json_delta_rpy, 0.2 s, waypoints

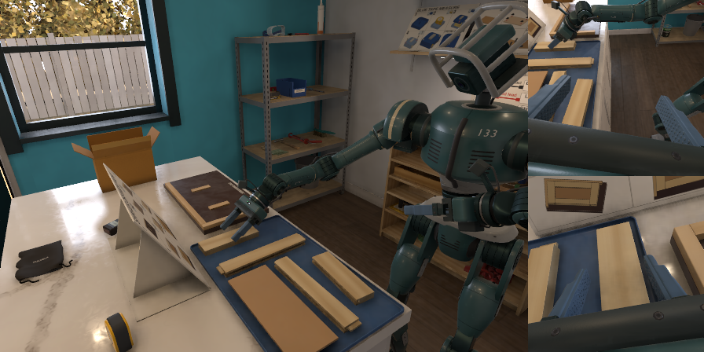R 672 -408 43, 82 -8 -56, -10 -99 0, 70. L 427 77 237, -9 -90 -43, -95 21 -24, 110. Base. Camera 1126 380 626, -55 -73 -40, -79 62 -3

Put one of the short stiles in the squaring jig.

{"right": {"position": {"x": 0.0, "y": 0.0, "z": -10.0}}, "left": {"position": {"x": -0.2, "y": 0.0, "z": 0.1}}}
